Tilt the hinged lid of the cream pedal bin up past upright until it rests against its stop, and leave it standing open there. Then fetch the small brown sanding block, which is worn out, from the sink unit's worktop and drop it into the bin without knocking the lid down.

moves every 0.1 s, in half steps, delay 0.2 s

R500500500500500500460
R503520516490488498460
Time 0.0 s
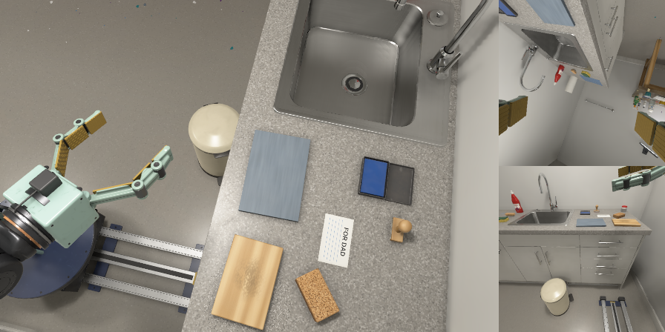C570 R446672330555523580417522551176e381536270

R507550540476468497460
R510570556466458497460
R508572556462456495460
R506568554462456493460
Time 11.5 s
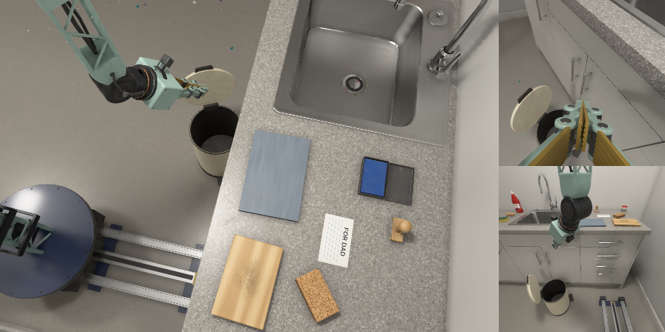C570 R466753404552578536559499419000e408570367

R522416433502532504500
R526420431506534508500
R532426429508534510500
R536434429508536510500
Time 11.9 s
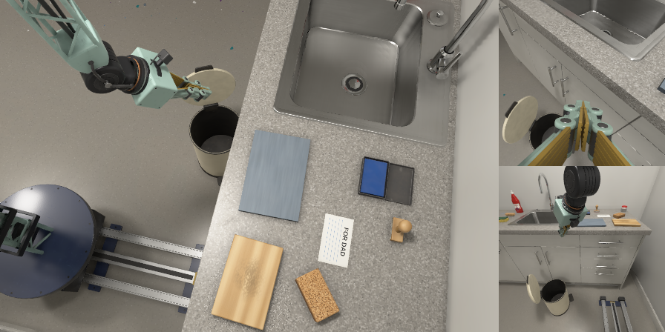C570 R471734390556579527539504408000e399553357

R542446429510536512500
R548454428510534514500
R557462422510532514500
R559468420510532512540
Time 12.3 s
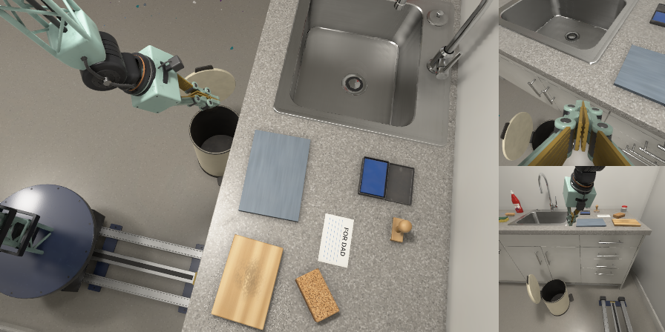C570 R480722374554582519513515402000e393543345

R561476414506532512540
R561480410504530512540
R559484410502528510540
R557486408500528508540
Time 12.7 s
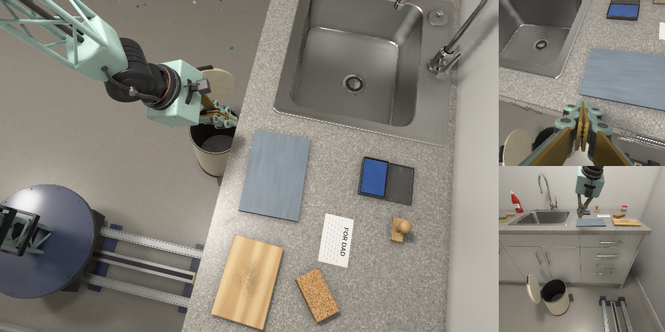C570 R493716356549586512488521403007e394541334

R557488412500526506540
R561490414498524506540
R563494410494524506540
R567496408492528506540
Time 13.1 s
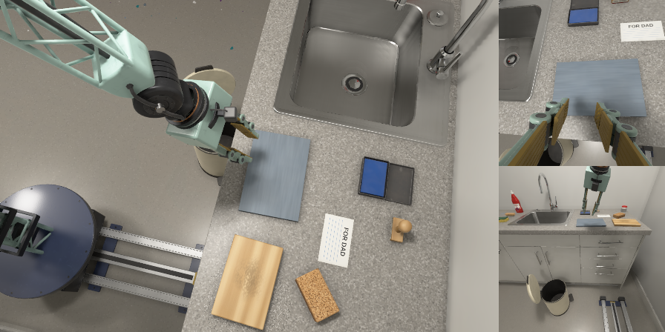C570 R504715338544590504468520407064e398544326

R567498406490530504530
R565498406486532502500
R561500406484532499500
R559500404482532497500
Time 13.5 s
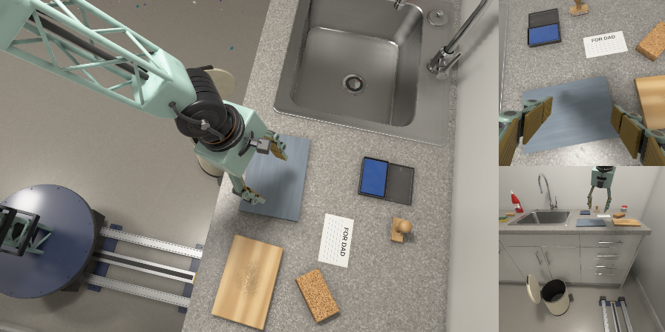C570 R518715317539592490448513416108e405551321

R553502402480534495500
R553500402476534493500
R549500404476532493500
R547502406476532491500
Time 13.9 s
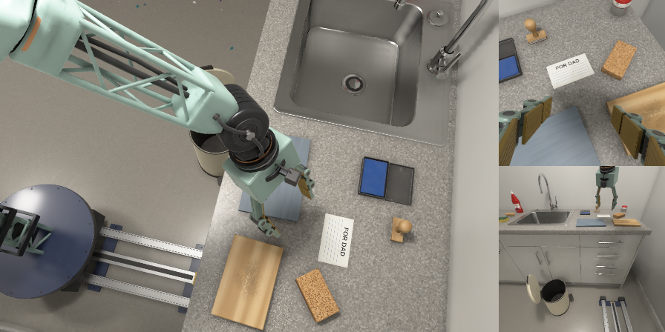C570 R530715296534590471429504430108e413561317

R543502407474532487500
R537502409474530487500
R531502421476526487500
R524502437480520487500
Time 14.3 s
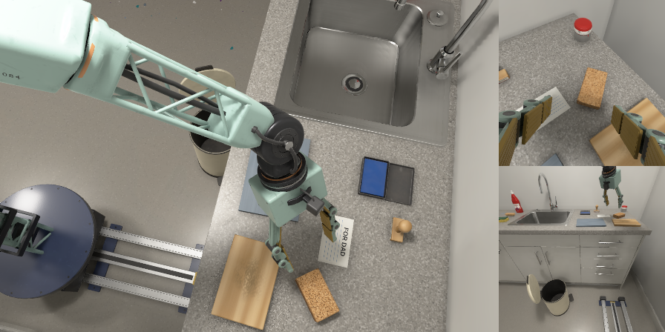C570 R539715275528583452414499449108e421573315

R517500463484512489500
R506500486
hold
hold
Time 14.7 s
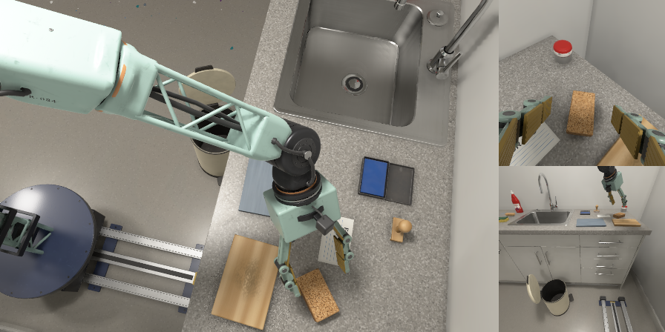C570 R542715265527577442409500458108e425579314

hold
hold
hold
R500502502
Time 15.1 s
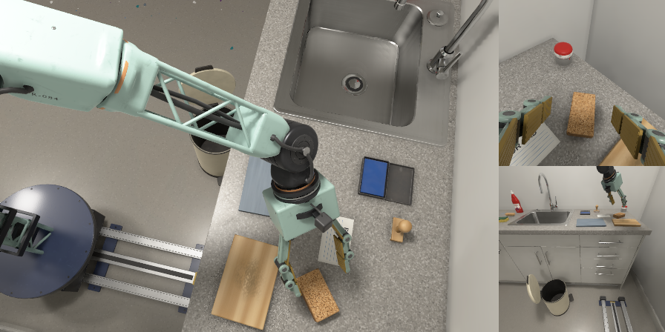C570 R542715266528576441409500458108e425579314

hold
hold
hold
R505534484
R511570470
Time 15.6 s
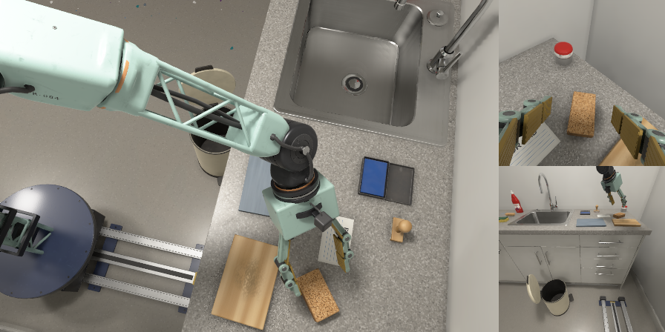C570 R542715266528576441409500458108e425579315

R513588464
R511580468
R509566472
R509554476
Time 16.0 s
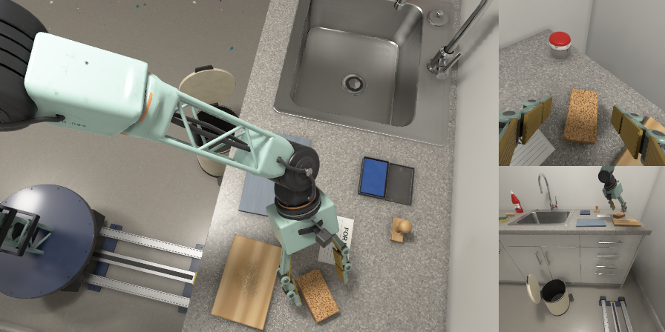C570 R544731259527576441409499458108e431592311

R504528488
R500508498
hold
R500500500500498500460
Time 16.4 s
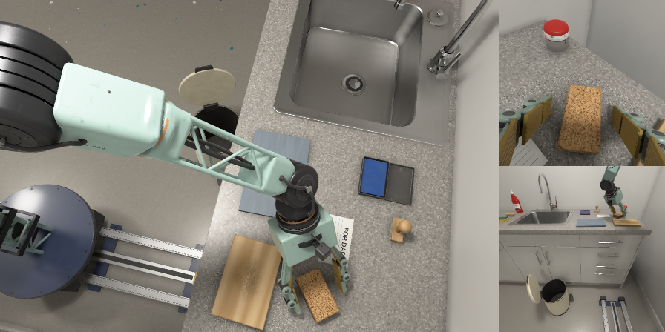C570 R546739256527576441409500458108e433597308

R500502500500500500460
R500500500500500500460
hold
R500500500500500500460
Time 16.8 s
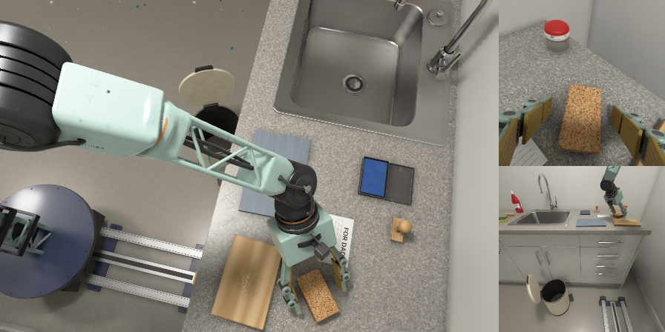C570 R546739256528576441409500458097e433597308

R500500500500500500460
R500500500500500500460
R500500500500500500460
R500500500500500500490
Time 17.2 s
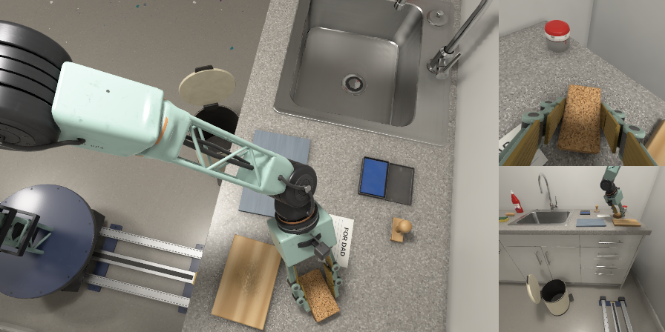C570 R546739256528576441410500457061e433597308

R500500500500500500490
R498494500500500500490
R488462506
R476430511
R460420513
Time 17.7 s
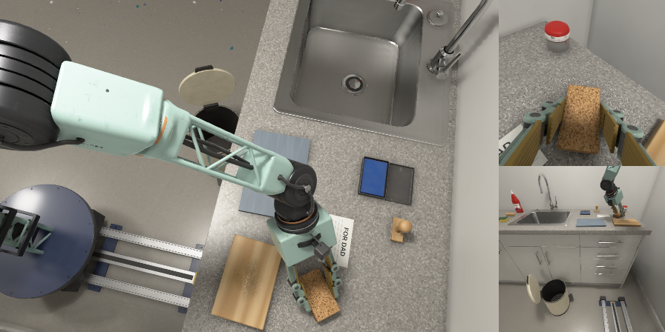C570 R545736256528575440410500457061e432594309

R454436506
R458454503
R466466503
R482482501
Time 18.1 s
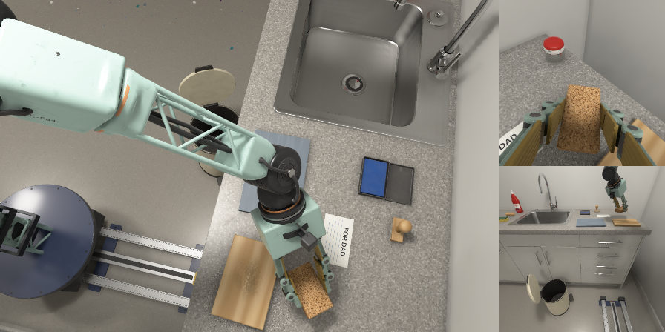C570 R536721258530575441410501456061e424577310

hold
hold
hold
hold
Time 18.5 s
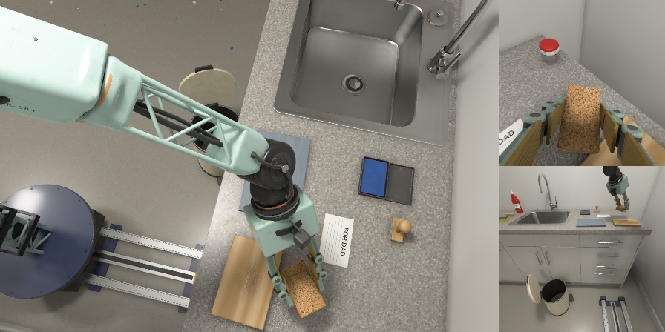C570 R533719259528576441409500457061e423575310

R498498500
hold
hold
hold
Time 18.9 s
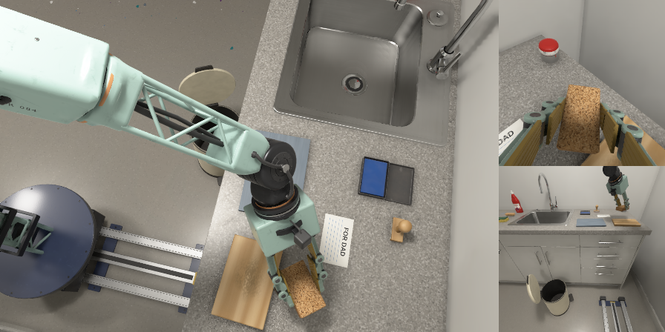C570 R533719259528576441410500457061e422575310

R485492544510488506500
R469484589518476511500
R456476607522472513500
R457482603524472513500
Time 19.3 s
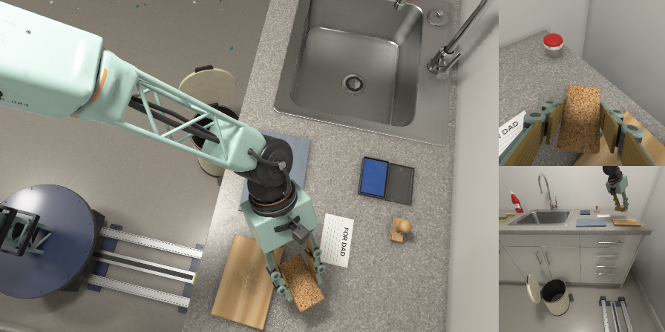C570 R530717268531579447414500449061e419569313

R455484600526470513500
R451480600526470511500
R449482596524470509500
R447484596522470507500
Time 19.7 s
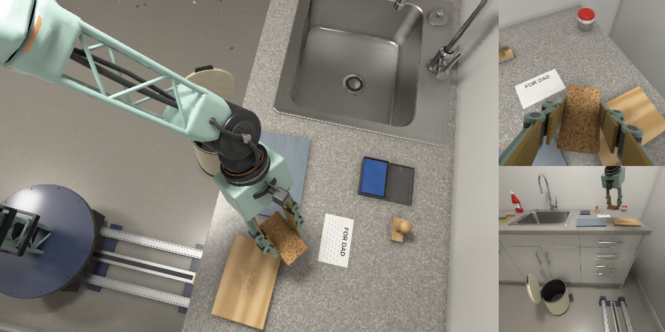C570 R520713291535587467427503431061e408554317

R443482596520470505500
R441482592518470503500
R439482592516470501500
R439484592514470498500
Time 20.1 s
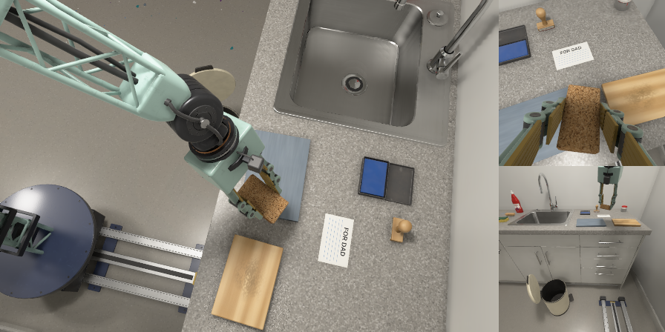C570 R508708312540591485445511417061e397543320

R441492596510472498500
R445498598508474498500
R445502602506474496500
R441502600504472494500
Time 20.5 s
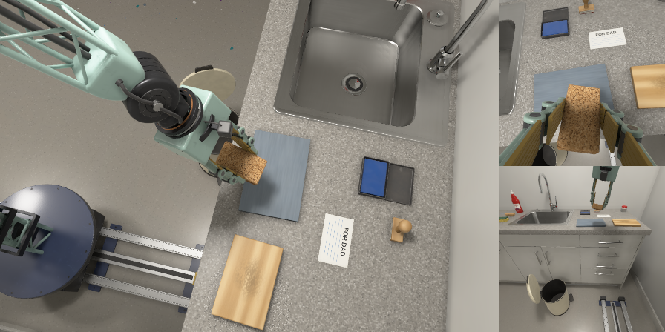C570 R496705333544590500464518409061e389535325

R439506596502472494500
R437512594500472492500
R429522594496470490500
R431522590492468488500
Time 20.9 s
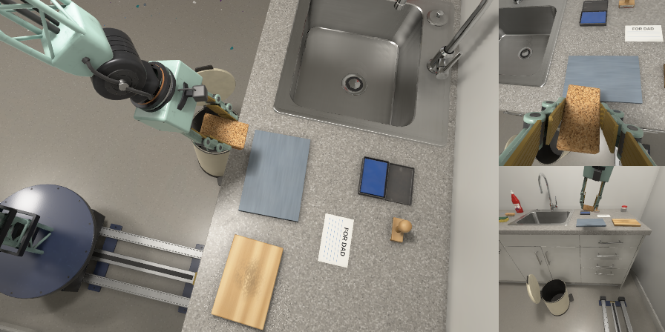C570 R485705352548587510485520403061e383531332

R433530584490466488500
R439536574488466492500
R452550564488466492500
R460562559486464494500
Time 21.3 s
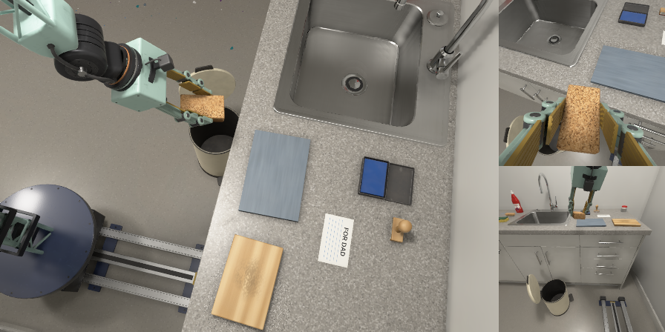C570 R470711370553583515510512401061e381532343

R468576553486464494500
R474588547488466496500
R480598545492470498500
R487604540494474502500
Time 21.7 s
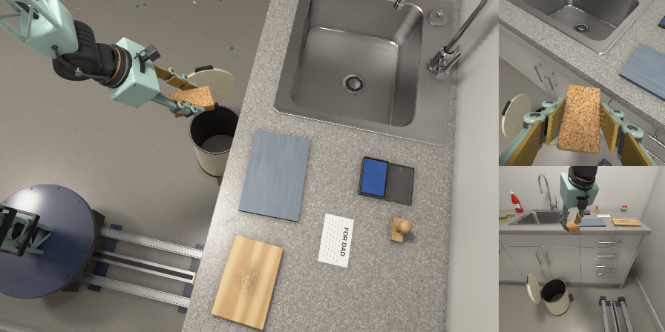C570 R463727382553582520536499407061e390543354

R489604536496476504500
R489604532498476504500
R491606528500478504500
R493608526500480506500
